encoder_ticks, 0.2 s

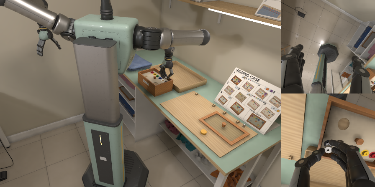R joints 82 54 -102 105 -73 -9 74, 474 -293 142, 0 1 -100, 40 92 0, 17, tips 0 -17 145, 23 12 146, 0 17 147, -23 13 146. L joints 43 138 -52 135 -67 24 -101, 198 527 370, 1 0 -100, 90 -43 1, 126, tips 0 76 145, 23 -74 147, 0 -74 147, -23 -74 147. Torso joints 859. Base. Camera -931 -437 917, 80 20 -56, 26 -97 2
2986,2663,885,3247,1216,1947,2891,17,0,-17,145,23,12,146,0,17,147,-23,13,146,2542,3617,1456,3589,1291,2320,894,126,0,76,145,23,-74,147,0,-74,147,-23,-74,147,859,0,0,2048

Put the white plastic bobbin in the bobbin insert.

3003,2600,869,3186,1226,1967,2894,2,0,-14,144,23,12,147,0,12,146,-23,13,146,2543,3619,1456,3590,1290,2322,893,126,0,76,145,23,-74,147,0,-74,147,-23,-74,147,858,0,0,2048
